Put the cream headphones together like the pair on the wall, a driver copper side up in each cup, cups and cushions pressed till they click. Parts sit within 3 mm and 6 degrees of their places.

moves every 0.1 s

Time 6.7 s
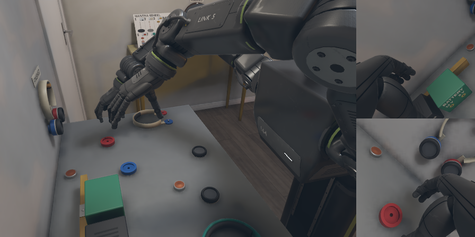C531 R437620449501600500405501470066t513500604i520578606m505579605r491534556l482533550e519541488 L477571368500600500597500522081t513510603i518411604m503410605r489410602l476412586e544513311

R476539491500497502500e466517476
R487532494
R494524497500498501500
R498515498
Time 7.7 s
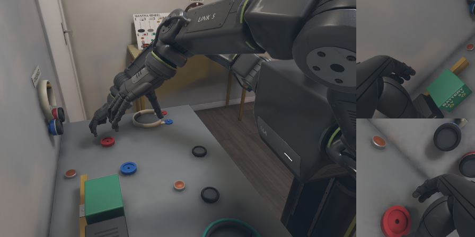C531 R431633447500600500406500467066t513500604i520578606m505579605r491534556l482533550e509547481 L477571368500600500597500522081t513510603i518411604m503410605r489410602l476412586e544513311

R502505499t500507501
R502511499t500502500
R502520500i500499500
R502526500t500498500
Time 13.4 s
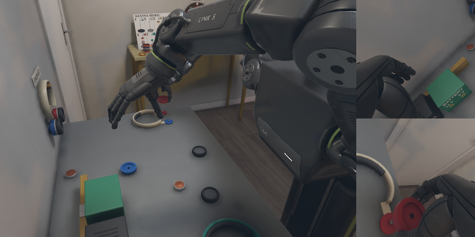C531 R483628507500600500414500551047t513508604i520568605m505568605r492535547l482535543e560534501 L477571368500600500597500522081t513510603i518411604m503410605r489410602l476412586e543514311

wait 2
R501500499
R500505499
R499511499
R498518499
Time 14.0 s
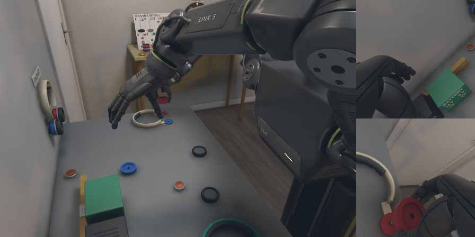C531 R482629507500600500414499551047t513508604i520568605m505568605r492535547l482535543e559536502 L477571368500600500597500522081t513510603i518411604m503410605r489410602l476412586e544514311

R499523499
R499524499
R500521499500500500500t501516498i498492499r499501500
R501516499
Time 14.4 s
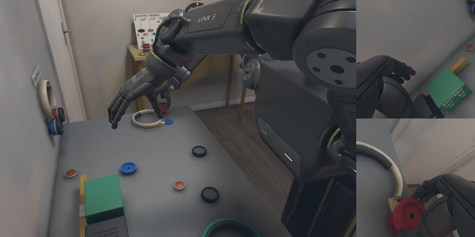C531 R482637507500600500414500551047t513508604i520568605m505568605r492535547l482535543e557543505 L477571368500600500597500522081t513510603i518411604m503410605r489410602l476412586e544514311

R501512499
R501509499
R501507499
R501504500
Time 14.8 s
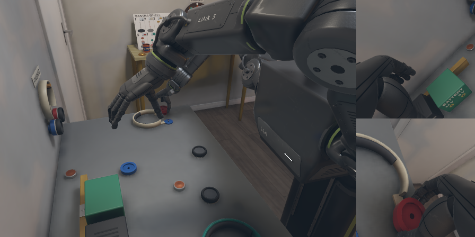C531 R482641507500600500414500551047t513508604i519568605m505568605r491536547l482535543e556546506 L477571368500600500597500522081t513510603i518411604m503410605r489410602l476412586e544514311

R501503499
hold
hold
hold
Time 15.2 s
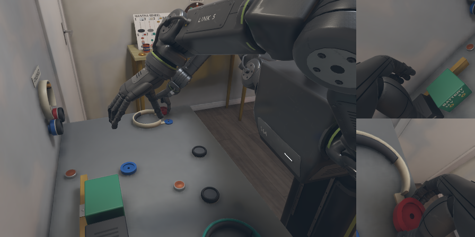C531 R482642507500600500414500551047t513508604i519568605m505568605r491536547l482535543e556547507 L477571368500600500597500522081t513510603i518411604m503410605r489410602l476412586e544514311

Rt500512499i500494499m500493499
Rt500504500i500498500m500498500
Rt500499500i500501500m500501500
Rt500499500i500501500m500501500
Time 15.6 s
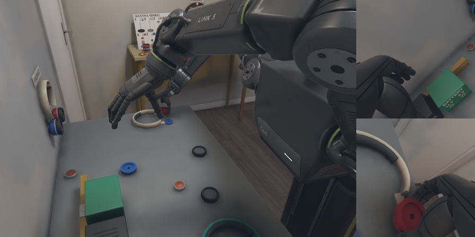C531 R482642507500600500414500551051t513506604i520569605m505569605r491536547l482535543e556547507 L477571368500600500597500522081t513510603i518411604m503410605r489410602l476412586e544514311

Rt500499500i500502500m500502500
Rt500498500i500503500m500502500
Rt500497500i499503500m500503500
hold
Rt500499500i500502500m500502500r500498502l500500502
Rt500501500r501497503l500499502
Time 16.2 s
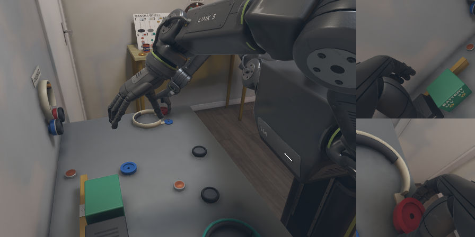C531 R482642507500600500414500551057t513503604i519573605m505573605r491536547l482535543e556547507 L477571368500600500597500522081t513510603i518411604m503410605r489410602l476412586e544514311

R501498500m500501500r500500504l501498505
R501493500r500500503l500499503
R501488499r500500502
R503485498r500500502l500500501
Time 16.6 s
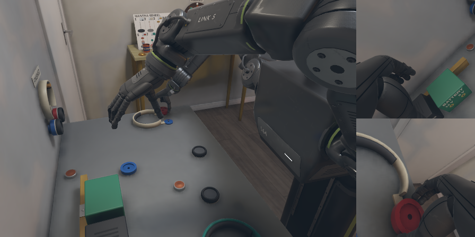C531 R482641507500600500414500551056t513504604i519573605m505573605r491534552l481533547e557545506 L477571368500600500597500522081t513510603i518411604m503410605r489410602l476412586e544514311

R504486497l501500501
R504490498r500500502
Rl500500501
Rr500500502l500500501
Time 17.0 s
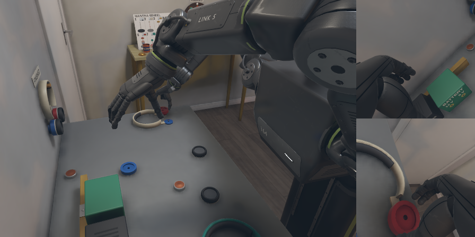C531 R482637507500600500414500551056t513504604i519573605m505573605r492534554l482533548e558543505 L477571368500600500597500522081t513510603i518411604m503410605r489410602l476412586e544514311

Rl500500501
Rl500500501
R501499499r500499501
Rt500507500i500494500m500494500l501500501
Rt500512500i500489500m500489500
Rt500513500i500488500m500488500
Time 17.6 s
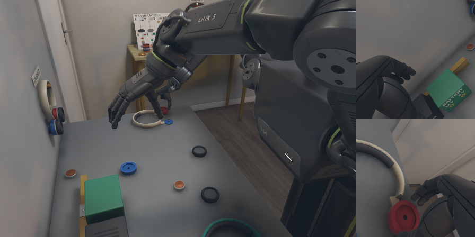C531 R482637507500600500414500551046t513510604i520569605m505569605r492533556l482533550e558542505 L477571368500600500597500522081t513510603i518411604m503410605r489410602l476412586e544514311

Rt500511500i500488500m500488500
Rt500510500i500488500m500488500
Rt500509500i500488500m500489500
Rt500509500i500495500m500495500
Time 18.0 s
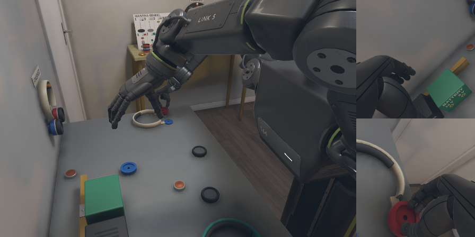C531 R482637507500600500414500551019t513522604i520554605m505554605r492533556l482533550e558542505 L477571368500600500597500522081t513510603i518411604m503410605r489410602l476412586e544514311

Rt500503500i500496500m500496500
Rt500503500
Rm500498499
R501501499t500507498i500496499m500496498r500501499l500500499
R501504499t500501500i500499500m500499500r500501500l500499500
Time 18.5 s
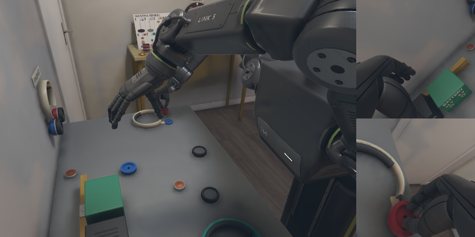C531 R482637507500600500414500551009t513528604i520549605m505549605r492534555l482533550e558543505 L477571368500600500597500522081t513510603i518411604m503410605r489410602l476412586e544514311

R501507500t500505499i500497499m500498500r500500499
R501508500t499499501i500501500m500502501r500500501l500500501
R501508500i500501500
R501507499
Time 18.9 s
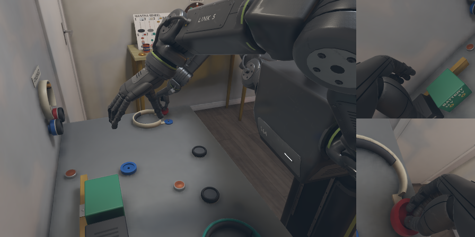C531 R482640507500600500414500551006t513530604i520548605m505549605r492534556l482533550e557545506 L477571368500600500597500522081t513510603i518411604m503410605r489410602l476412586e544514311

R501507499t500499500
R501510499
R501511499t500498500
R501511499t500498501m501500501
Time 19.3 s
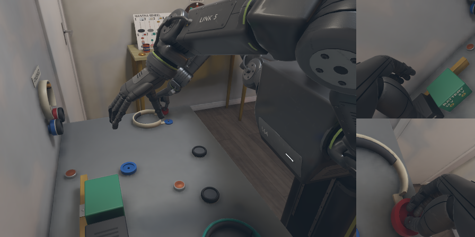C531 R482640507499600501414499551006t512530604i519549605m505550605r492534556l482533550e557546506 L478570367500600500597500522081t513510603i518411604m503410605r489410602l476412586e543514311

R501512500i501501501
R501513500t501502500i500499500m500499500r500500499
Rt501507498i500496499m500496499r500500497l500500498
Rt501509497m499495498
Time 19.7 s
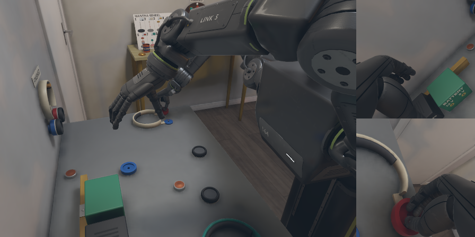C531 R482640507499600501414499551006t512531604i520549605m505549605r492534556l482533550e557546507 L478570367500600500597500522081t513510603i518411604m503410605r489410602l476412586e543514311

Rt501507498m500497499l501500498
Rt501505499i499497499r500500498l501500498
Rt501501500i500499500m500502501r500500498
Rt501500500i500500501r500500498l500500498
R499500501500500500500t501499501m500503501
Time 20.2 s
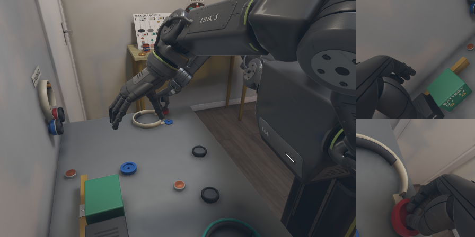C531 R482640507499600501414498551001t512533603i520548604m505547604r492534552l483533547e557546507 L478570367500600500597500522081t513510603i518411604m503410605r489410602l476412586e543514311

R500494500499500499500t501493501i500506501m500507501l500501500
R501485499t500483502i501516501m500516501r500500502l500500501
R501474495t500477501i502521501m500521501r500500503l500499502
R499464490t500481500i500518500m500517500l500499503
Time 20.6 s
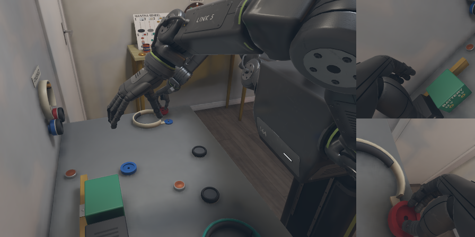C531 R482638507500600500414500551021t512524605i520557606m505557605r492534552l482533547e558543505 L477571368500600500597500522081t513510603i518411604m503410605r489410602l476412586e543514311

R490465478500501500500
R479471465r500500502
R469482453499502500500t500498500l500500501
R464492446
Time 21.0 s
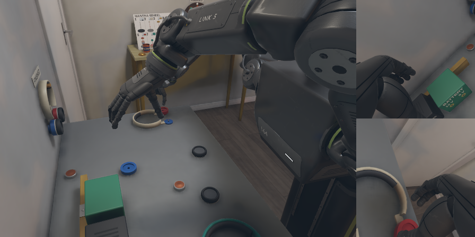C531 R477627499500600500415500552049t513509604i520571606m505570605r492534555l482533549e555540504 L478570368500600500597500522081t513510603i518411604m503410605r489410602l476412586e544514311

R463497442499502501500
R464499443499502501500
R473499456
R482499471499502501500
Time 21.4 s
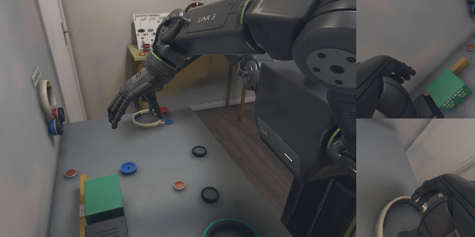C531 R463626478500600499416500554050t512508604i520571606m505570605r492534556l482532550e544561508 L477571368500600500597500522081t513510603i518411604m503410605r489410602l476412586e544514311

R489499481
R491499484
R492499484e486532494
R491500484e483515493
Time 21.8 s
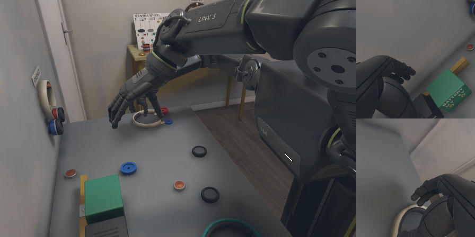C531 R459626472499600498417500555050t512508604i520571606m505570605r492534556l482532550e540578507 L477570368500600500597500522081t513510603i518411604m503410605r489410602l476412586e544513311

R490499483500501501500e482501494
R490499482e480496493
R488498480e477492491
R487498479e475489489 Le498500501
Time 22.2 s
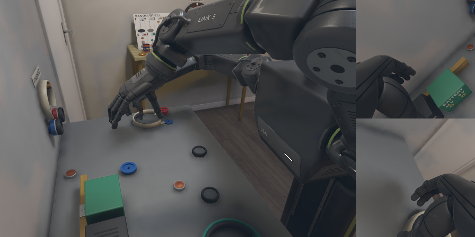C531 R455626466499600498417500556050t512508604i520571606m505570605r492534556l482532550e533578504 L477570368500600500597500522081t513510603i518411604m503410605r489410602l476412586e544513311

R486498477499501500500e474488488
R486498477e474489487
R482498471e468488481
R474499460500502501500e458486471 Le498500501
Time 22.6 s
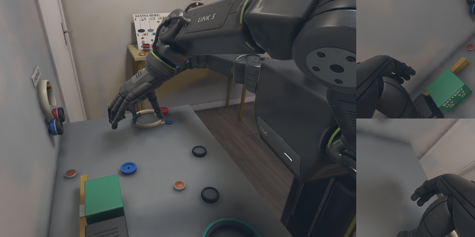C531 R450626458499600497418501557050t512508604i520571606m505570605r492534556l482532550e524574499 L477571368500600500597500522081t513510603i518411604m503410605r489410602l476412586e543513311

R467499449e450484461 Le498501501
R464499443500502501500e449481453
R463498441499502501500e451477446
R463498442499502501500e455474440
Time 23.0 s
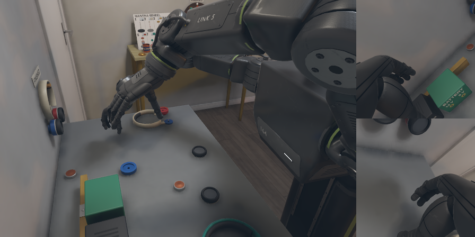C531 R440627443499600497419501558050t512508604i520571606m505570605r492534556l482532550e507568485 L477571368500600500597500522081t513510603i518411604m503410605r489410602l476412586e543514311

R463497442499502502500e459475434
R463498442499502502500e465480431
R464499443499502502500e471488430
R465501444499502502500e476500431
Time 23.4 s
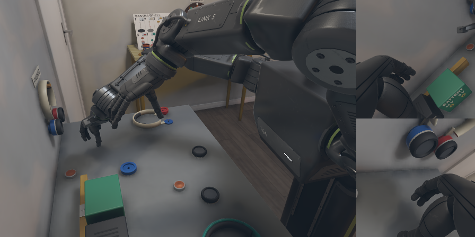C531 R425626421497600496421500561050t512508604i520571606m505570605r492534556l482532550e495560462 L477571368500600500597500522081t513510603i518411604m503410605r489410602l476412586e544514311

R469505450499502502500
R475512458499502501500
R484517470499502501500
R492518483499502501500
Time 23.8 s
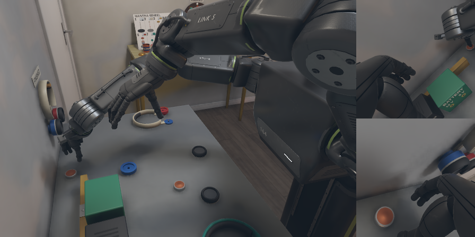C531 R415629406496600496422500563050t512508604i520571606m505570605r492534556l482532550e489564443 L477571368500600500597500522081t513510603i518411604m503410605r489410602l476412586e544514311

R497515493
hold
hold
hold
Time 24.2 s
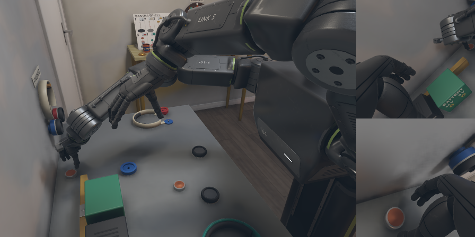C531 R414633404495600495423500564050t512508604i520571606m505570605r492534556l482532550e489567440 L477571368500600500597500522081t513510603i518411604m503410605r489410602l476412586e544514311

hold
R499504498t500503500i500498500m500497500
R496510497i500499500m500499500
R494520497t501509500i500496500m500496500r500500499l501500499
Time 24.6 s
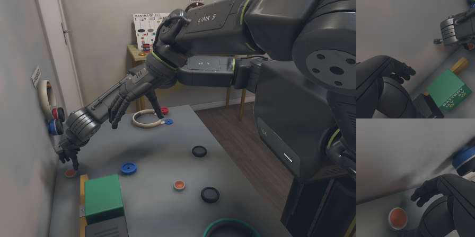C531 R413635403495600495423500564046t513510604i520570606m505569605r492534556l482532550e489568439 L477570368500600500597500522081t513510603i518411604m503410605r489410602l476412586e544514311

R495526497t500502500m500498500r499500500l501500500
R497525498t500505500m500497500r500500499
R499519499t500498500m500499500r500500501
R501511500t500498500
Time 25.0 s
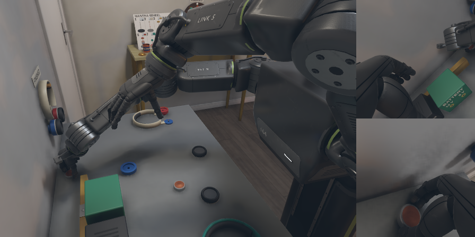C531 R411643403496600495423500564040t513514604i520567606m505566605r492534555l482532550e489575435 L477571368500600500597500522081t513510603i518411604m503410605r489410602l476412586e544514311

Rm500501500
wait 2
Rt500503500i500497500m500497500
Rt500505500i500495500m500495500
Rt500505500i500495500
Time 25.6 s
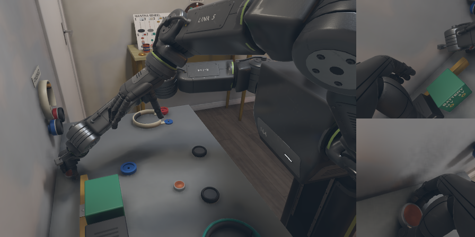C531 R411644403495600495423500564038t513514604i520565606m505564605r492534556l483532550e489575435 L477571368500600500597500522081t513510603i518411604m503410605r489410602l476412586e544514311

Rt500505500i500495500m500495500
Rt500499500i500494500m500498500
Rt500501500i500499500m500499500
Rt500507499i500497499m500497499r500500499l500500499
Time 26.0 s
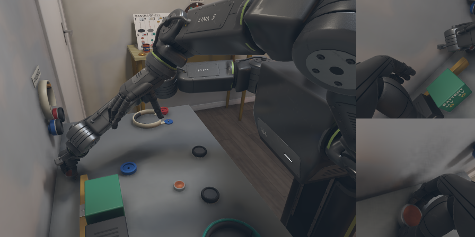C531 R411644403495600495423500564034t513514605i520560606m505562605r492534556l483532550e489575435 L477571368500600500597500522081t513510603i518411604m503410605r489410602l476412586e544514311

Rt501515497i499496498m500495498r500500497l500500498
R501498500t501517496i499493498m500494498
R501493500t501515497m500494498l501500498
R502485501t501515497i499492499m500492498r500500498l501500498
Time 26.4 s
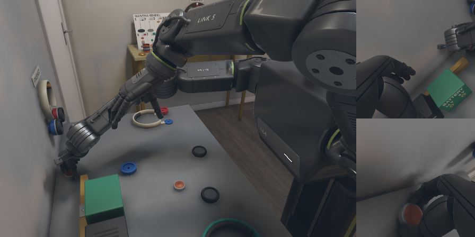C531 R411644403495600495423500564031t513517604i520561605m505562605r492533553l482532548e489575435 L477571368500600500597500522081t513510603i518411604m503410605r489410602l476412586e544514311

R503474503r500500498e500483506 Le498501501
R506466508r500500498l500500498e500476513
R515463520
R524465533r500500498l500500498
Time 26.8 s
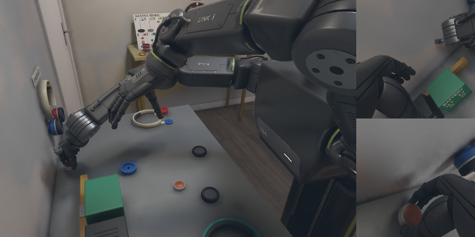C531 R413634405495600495423499564031t513517604i520560605m505561605r492533551l482533546e489567441 L477571368500600500597500522081t513510603i518411604m503410605r489410602l476412586e544513311

R532475546500499500500
R537486554
R540495557500499499500r500501498l500501499e524487564
R541498557500499499500
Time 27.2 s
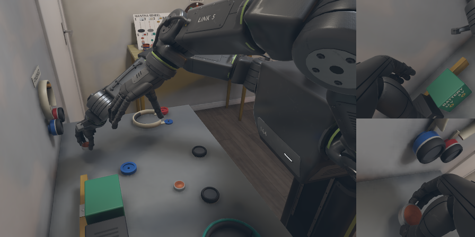C531 R424628422495600495422499563031t513517604i520560605m505561605r492533549l482533544e495560462 L477571368500600500597500522081t513510603i518411604m503410605r489410602l476412586e544513311

R541499557
R541499557500499499500
R540500557
R540500557500499499500r499501499l500501499e546507553
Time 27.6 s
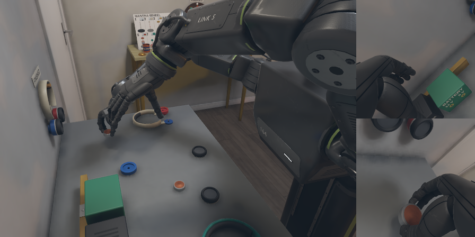C531 R437628442495600495421499562031t513517604i520560605m505561605r492534548l482534544e507560483 L477571368500600500597500522081t513510603i518411604m503410605r489410602l476412586e544514311

R540500557e550511550
R541500557500499499500e555517547
R541500557e560527544
R541500557500499500500
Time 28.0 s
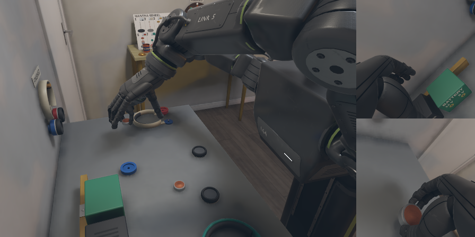C531 R451628461495600494421500561031t513517604i520560605m505561605r491535548l482535543e526565500 L477571368500600500597500522081t513510603i518411604m503410605r489410602l476412586e543513311

R540500557501499500500r500501499l500501500
R540499557501499500500
R540499557e568528517
R540499556500499500500e566522510
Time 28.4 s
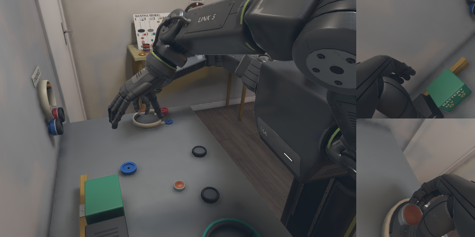C531 R464628481495600494420500560031t513517604i520560605m505561605r491536547l481535543e550577510 L477571368500600500597500522081t513510603i518411604m503410605r489410602l476412586e543514311

R539499556e563515505
R537499553501499500500e558511501
R533499547e549510498
R528499538501499500500e537509496
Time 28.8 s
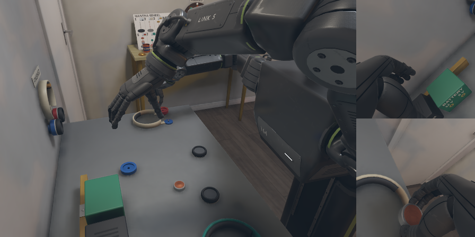C531 R476628499495600494419500559031t513517604i520560605m505561605r491536547l481535543e570582511 L477571368500600500597500522081t513510603i518411604m503410605r489410602l476412586e543514311

R520499528
R514499519
R508499510
hold
